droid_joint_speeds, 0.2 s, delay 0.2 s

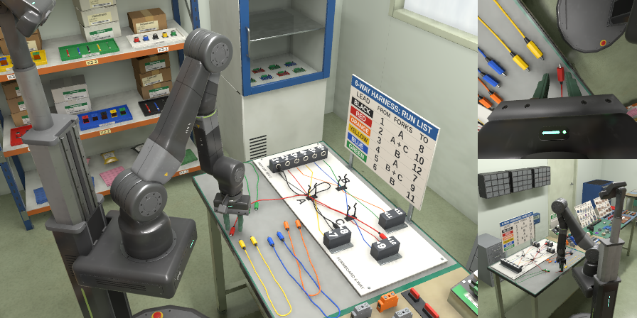R joints -54 47 128 -11 5 -25, 276 184 30, 2 -1 -100, -100 0 -2, 32. Torso joints 503. Base. Camera 559 -887 1054, -19 80 -56, 98 21 -4

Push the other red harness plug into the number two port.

[-0.01, 0.00, -0.02, 0.13, 0.01, -0.11, 0.71, 0.000, 0.000, 0.000, 0.00]
